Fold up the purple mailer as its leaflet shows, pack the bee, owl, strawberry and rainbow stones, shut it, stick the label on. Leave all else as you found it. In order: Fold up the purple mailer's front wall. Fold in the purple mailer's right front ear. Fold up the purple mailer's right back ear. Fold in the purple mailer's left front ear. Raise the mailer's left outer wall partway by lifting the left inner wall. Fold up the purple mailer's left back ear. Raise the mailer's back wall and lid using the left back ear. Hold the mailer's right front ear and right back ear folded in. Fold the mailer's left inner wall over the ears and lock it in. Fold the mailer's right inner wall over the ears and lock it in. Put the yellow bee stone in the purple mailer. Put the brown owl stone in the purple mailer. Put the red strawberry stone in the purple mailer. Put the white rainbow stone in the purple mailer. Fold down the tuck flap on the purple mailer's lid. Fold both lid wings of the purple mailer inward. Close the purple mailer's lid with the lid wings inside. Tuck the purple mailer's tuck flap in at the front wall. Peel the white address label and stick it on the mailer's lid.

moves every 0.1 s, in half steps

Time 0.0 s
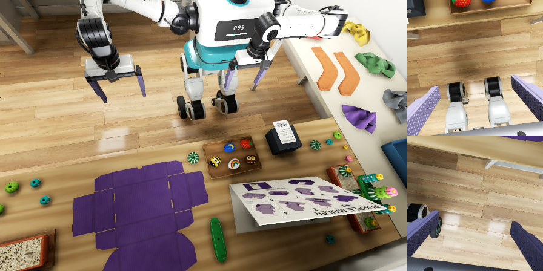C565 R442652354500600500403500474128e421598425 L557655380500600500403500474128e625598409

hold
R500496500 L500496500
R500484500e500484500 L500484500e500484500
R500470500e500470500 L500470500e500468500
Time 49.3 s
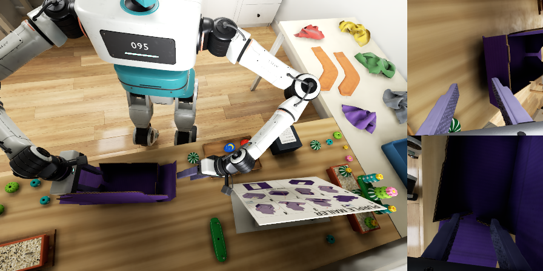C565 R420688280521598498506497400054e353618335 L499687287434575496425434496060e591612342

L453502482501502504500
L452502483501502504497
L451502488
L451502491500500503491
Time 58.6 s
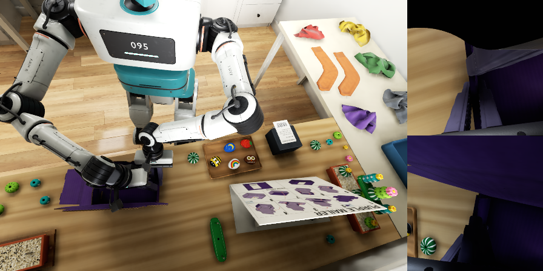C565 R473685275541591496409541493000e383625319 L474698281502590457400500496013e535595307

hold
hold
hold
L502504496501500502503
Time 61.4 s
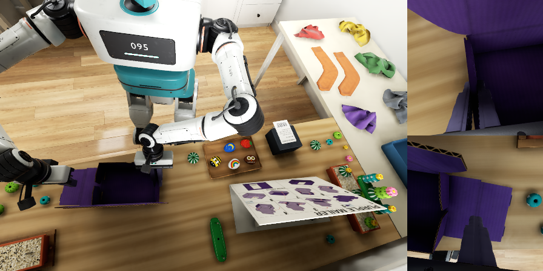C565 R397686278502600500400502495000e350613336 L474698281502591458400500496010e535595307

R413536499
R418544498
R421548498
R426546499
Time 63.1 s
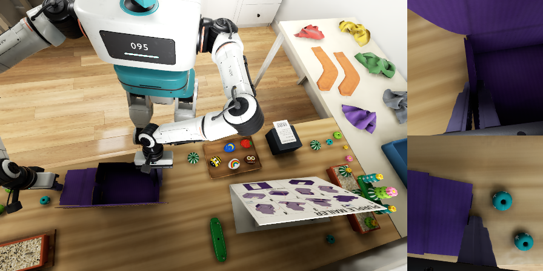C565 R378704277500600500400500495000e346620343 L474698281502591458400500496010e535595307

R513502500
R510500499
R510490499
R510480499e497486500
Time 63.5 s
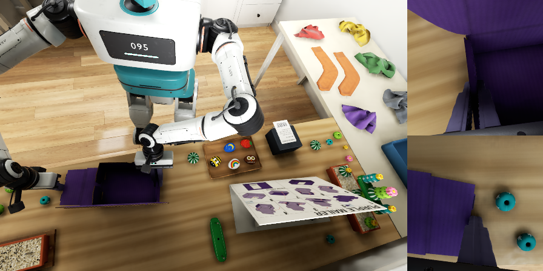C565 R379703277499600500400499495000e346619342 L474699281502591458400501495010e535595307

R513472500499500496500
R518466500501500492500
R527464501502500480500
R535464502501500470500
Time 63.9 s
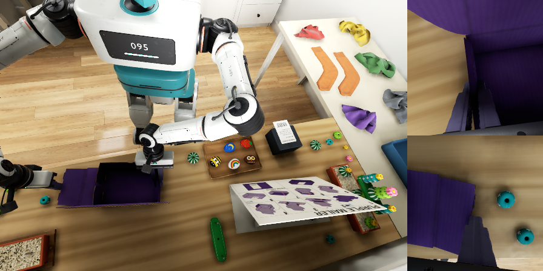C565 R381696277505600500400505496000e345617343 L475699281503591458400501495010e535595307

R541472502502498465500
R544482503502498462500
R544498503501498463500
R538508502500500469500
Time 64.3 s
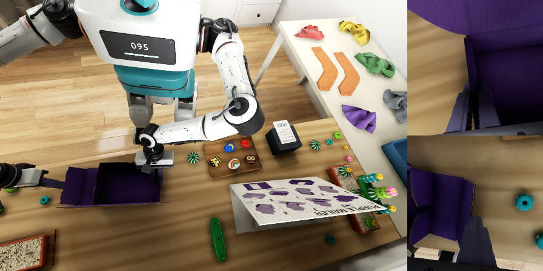C565 R389692277529596501405530495000e343618346 L474699281502591458400500495010e535595307

R523506499500500482500
hold
hold
hold
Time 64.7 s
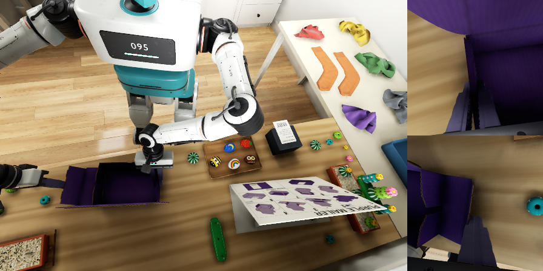C565 R391693277537593502407537495000e343620347 L474699281502591458400500495010e535595307

hold
R513518500501500492500
R523534499501500489500
R518538500500500500500
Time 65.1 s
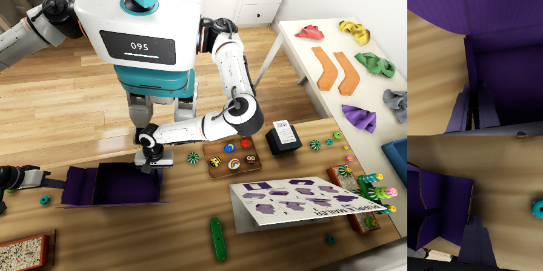C565 R393696277541591502409541496000e344622347 L474699281503591458400501495010e535595307

R513532500500498516500
R506530501499498527500e513492478
R504530502498500533500
R510532502500500528500
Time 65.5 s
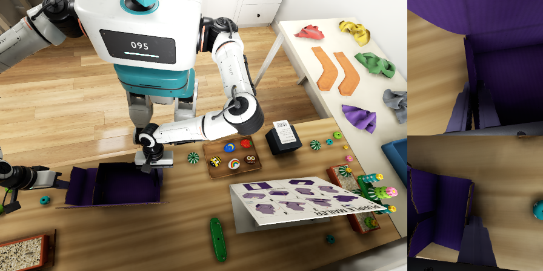C565 R394699277526597500404526495000e345620344 L474698281503591458400501495010e534595307

R517532504503500519500
R514524504 L496502498501500502500
R515514506
R519498505503498497500
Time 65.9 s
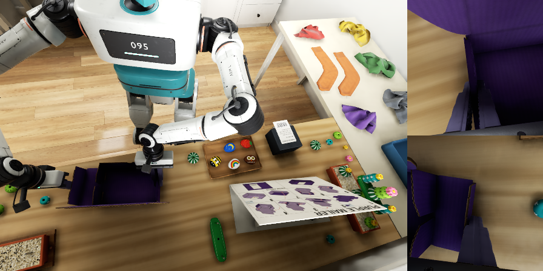C565 R396698277518598500402518495000e347619341 L474699281502591458400500495010e535595307

R527484504502498490500
R530472501502500483500
R535468502502500480500
R547476503502500477500
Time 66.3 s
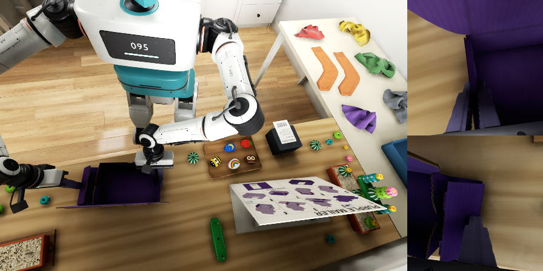C565 R401693277527596501404527495000e347619342 L474699281502591458400500495010e535595307

R555484504502500477515
R561492504501500479500
R559500505502498480530
R522512505502498483500
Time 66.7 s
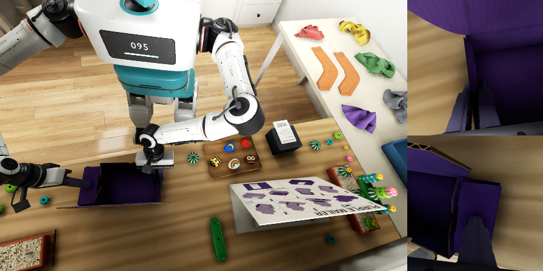C565 R412690278540592502409540495000e347621342 L475699281503591458400500495010e535595307

R472518500501500489540
R446518498499500490537
R443514498501500489526e485500520
R443508498501500486500
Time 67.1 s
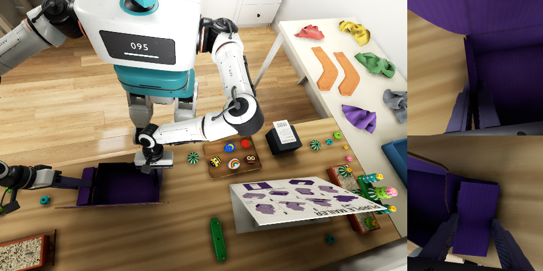C565 R403694278548588503412548495060e345623346 L474699281502591458400500495010e535595307

R448498497500500482500
R470480499501500476500
R497462500501500476500
R507470499500500484500
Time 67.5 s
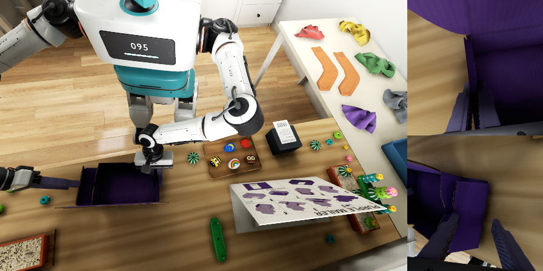C565 R397690277562578503422562495060e343624348 L474699281502591458400500495010e535595307

hold
hold
hold
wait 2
R503500503
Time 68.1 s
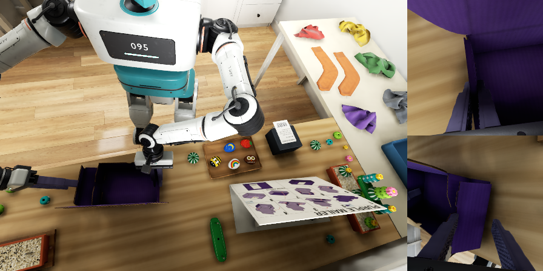C565 R397688277564577503423564495060e343624348 L474699281502591458400500495010e535595307

hold
R501500502
R500500500502500499500
hold
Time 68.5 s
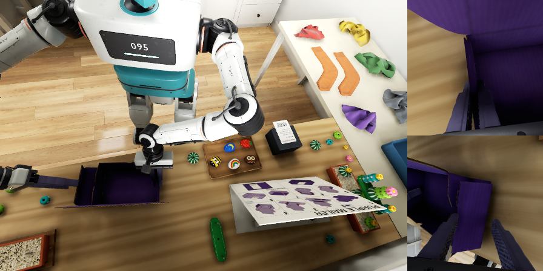C565 R397688278564577504424564496060e343624349 L474699281502591458400500495010e535595307

R500502500501500502460
R494510499499500508460
R489518499498500517460
R486520499499500521500
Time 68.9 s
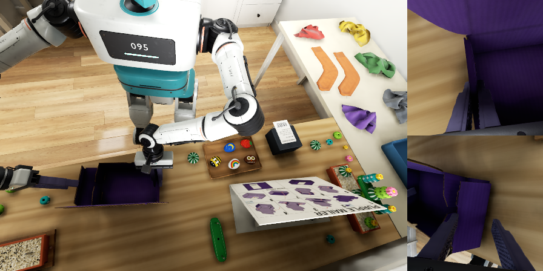C565 R396690278559580503420560495056e343623348 L474699281502591458400500495010e535595307

R487522500498500523460
R487532500499500521465
R482552500501502520500
R486552502503502516500
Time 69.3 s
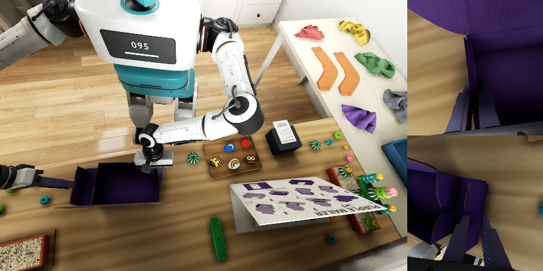C565 R395690277550587502414550494011e343621348 L474698281502591458400500495010e534595307

hold
hold
hold
R497500500498500501500
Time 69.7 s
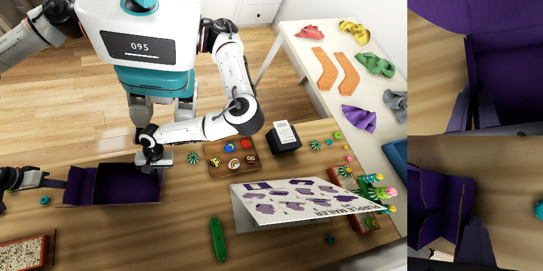C565 R393696278546589503411546495000e344623347 L474699281502591458400500495010e535595307

hold
hold
hold
hold
R503518500500500516500
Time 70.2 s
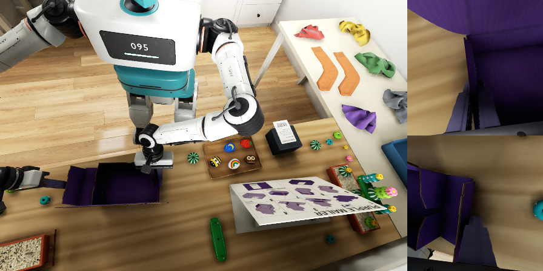C565 R393697277545589502411545495000e343623347 L474699281502591458400500495010e535595307

R504534499500500528500
R512532498499500527500e513492478
R516520500498500520500
R521502501
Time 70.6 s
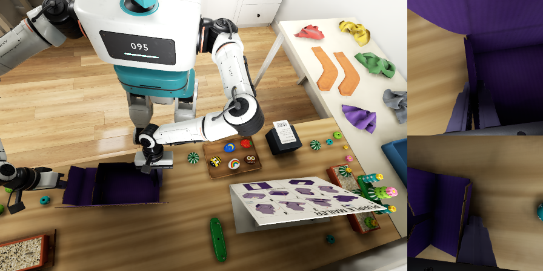C565 R395702277528596502404528495000e346622343 L474699281502591458400500495010e535595307

R528486503500500497500
R533472502501500492500
R538462502501498489500
R549460503500498487500
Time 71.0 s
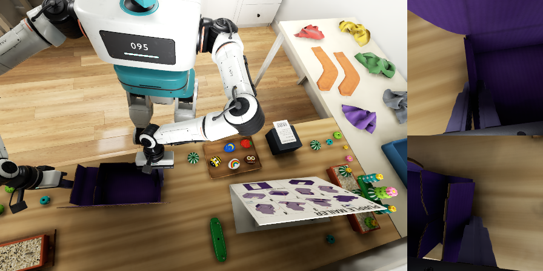C565 R400697277531595501405531495000e346620343 L475699281503591458400501495010e535595307

R559466505501498486515
R568478503502500483500
R559486503502500483530
R515498503501500486500
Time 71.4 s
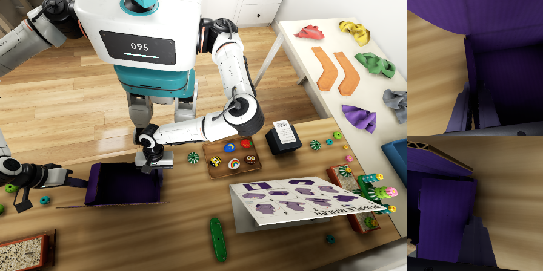C565 R412691278540592502409540495006e347621342 L474699281502591458400500495010e535595307

R469510500501500489540
R446514498501500489522
R443514498501500489514
R443508498498500486500
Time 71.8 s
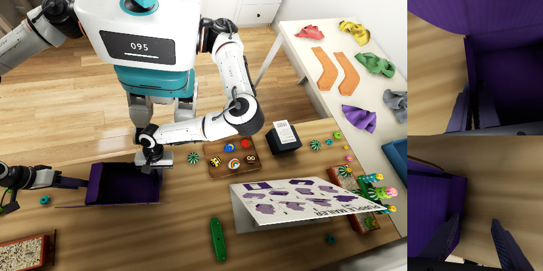C565 R403694278548588503412548496060e345623346 L474699281502591458400500495010e535595307

R449496498500500482500
R470476499501500476500
R497462500501500473500e494494508
R506472501500500482500e495492504
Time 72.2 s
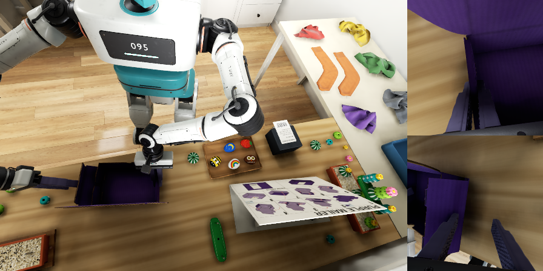C565 R397690278562578503422562496060e343624349 L474699281502591458400500495010e535595307

R502488499
hold
hold
R520496502502500496500
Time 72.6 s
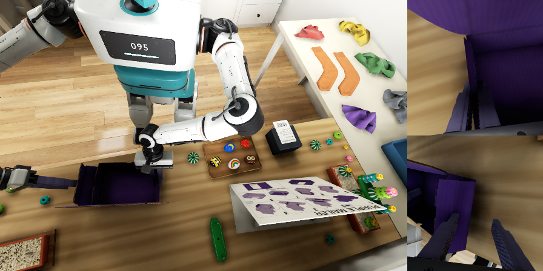C565 R397688277565576503424565496060e343623348 L474699281502591458400500495010e535595307

R538492502501500492496
R547494503501500492500
R547496503501500494490
R548498502500500500500
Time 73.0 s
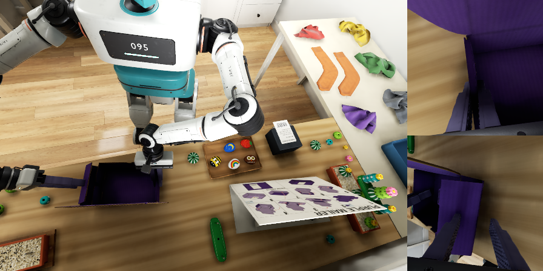C565 R406687278569573504427569496050e344625348 L474699281502591458400500495010e535595307

R545500501499500508497
R541502502500500518500
R537504503499498527500
R531506503498498533500
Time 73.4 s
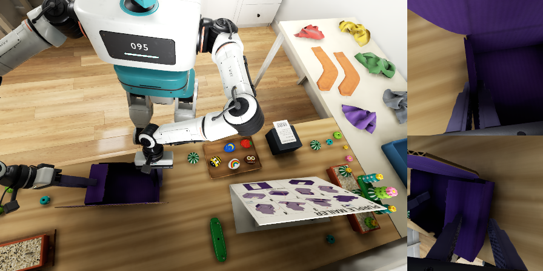C565 R415687279559581503419559495047e345623345 L474699281502591458400500495010e535595307

R524506501500500534500
R520506502500500534500
R516506500498500533500
R510506499498500520500
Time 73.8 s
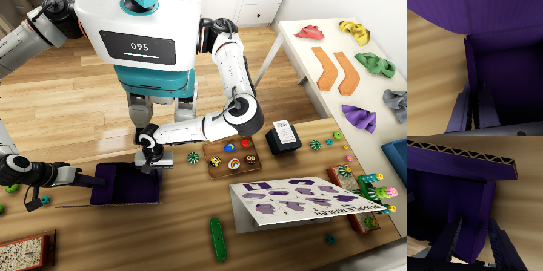C565 R420688279537593502407537495047e350619338 L474699281502591458400500495010e535595307

hold
hold
hold
R503510500491500510494
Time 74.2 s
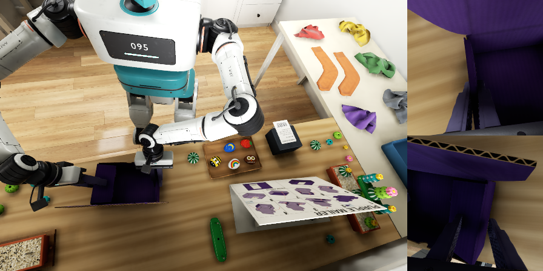C565 R420688279534594502406534495047e351619337 L474699281502591458400500495010e535595307

R507520499480502519487
R507522499477502522500
R503520500475502520477e500490497
R498518501474502519500e498496501
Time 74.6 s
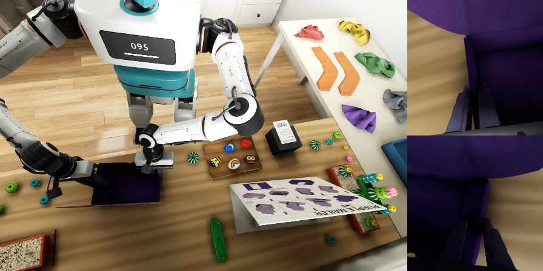C565 R420692278519597485402518492024e350618337 L474699281502591458400500495010e535595307

R501518502476504518490e498502501
R497520503476504518490e501512502
R497522503476504515491e500512503
R493526501479504509492e499516506
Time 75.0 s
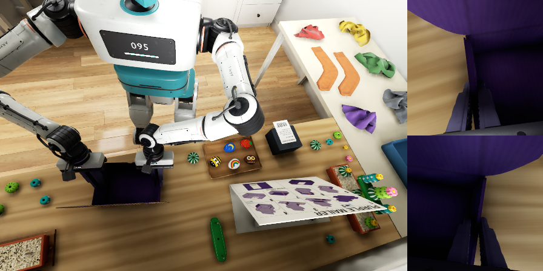C565 R419693278505593464400503493013e350618337 L475699281503591458400500495010e535595307

R493530498487502506493
R493534495494500502494
R493538495
hold
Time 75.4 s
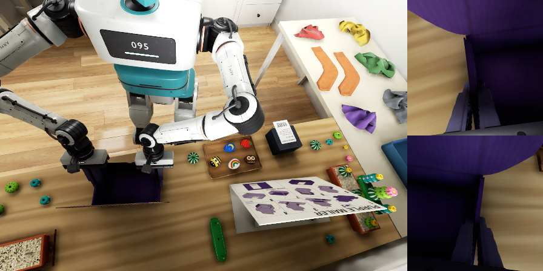C565 R419694278503590457400500494008e350619338 L475698281502591458400500495010e535595307

hold
hold
hold
hold
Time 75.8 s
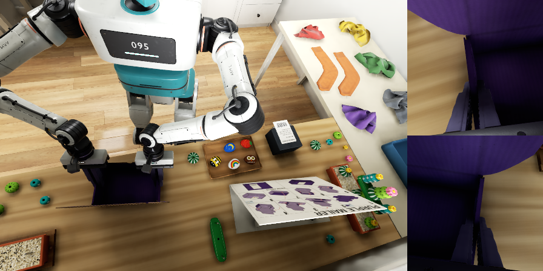C565 R419694278503590457400500494008e350619338 L475698281502591458400500495010e535595307

hold
hold
L494502499500502500514
hold
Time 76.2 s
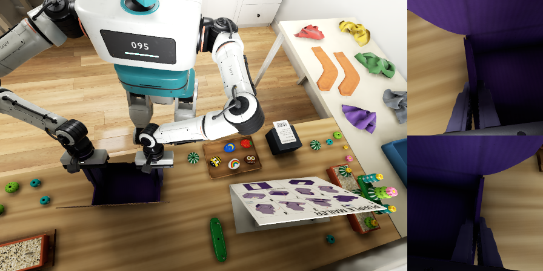C565 R419694278503590457400500494008e350619338 L475698281503590458400500495010e535595307

hold
hold
hold
L499502496
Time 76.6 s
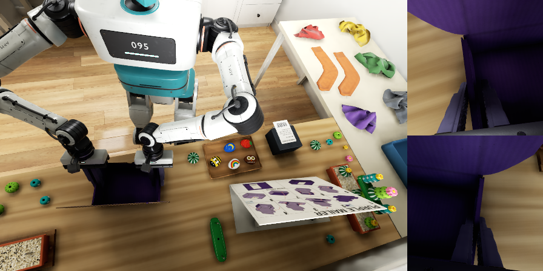C565 R419694278502590457400500494008e350620338 L474698281502590457400500496024e534595307

L500496497503500500500
L501464502511498501500
L501430507521498501500
L503414510527500501500
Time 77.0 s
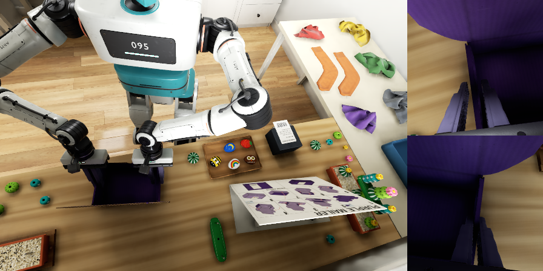C565 R419694278502590457400500494008e350620338 L474688283502594467400500495024e538589308

R496536495503500500505 L496418508525500502492
R497536497 L461450496522500511500
R500536497 L422484482520502517485
L403502474518504522500
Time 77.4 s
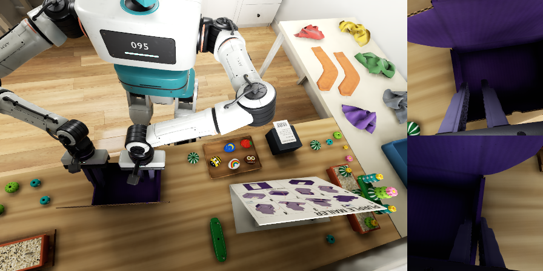C565 R419695278502590457400500494013e350620338 L463678281492598482401491495011e539586309

R499536496 L400504474514504523477
R499510496500500500497 L403502477511504522500e453532490
R500500500499500498493 L404500478509502521500
R499500498499500498493 L403504477507502520500
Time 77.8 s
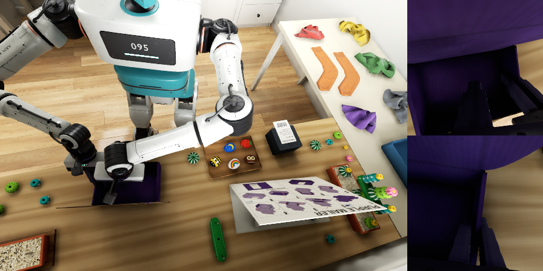C565 R419698278503591458400500494009e351622338 L442678276476597491403476496000e529594307

R499500498500500500494 L404508478503502519500
L404508478500502518500
L408510480498500517500
L436526486496500511500
